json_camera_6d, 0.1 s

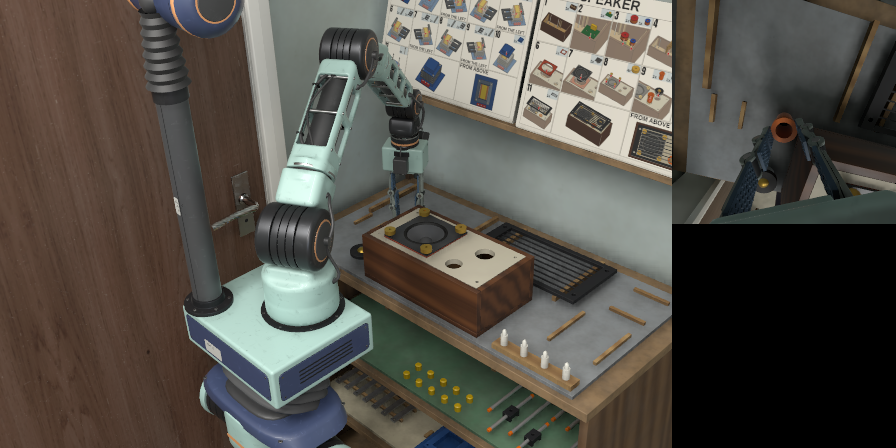R 169 -27 2007, 7 86 51, 94 11 -31, 40. Base. Camera 1090, -7 -86 -51
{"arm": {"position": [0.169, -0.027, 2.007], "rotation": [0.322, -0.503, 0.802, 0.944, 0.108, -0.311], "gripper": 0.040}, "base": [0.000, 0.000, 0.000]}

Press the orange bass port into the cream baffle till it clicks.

{"arm": {"position": [0.168, -0.040, 1.999], "rotation": [0.322, -0.504, 0.802, 0.944, 0.108, -0.311], "gripper": 0.034}, "base": [0.000, 0.000, 0.000]}
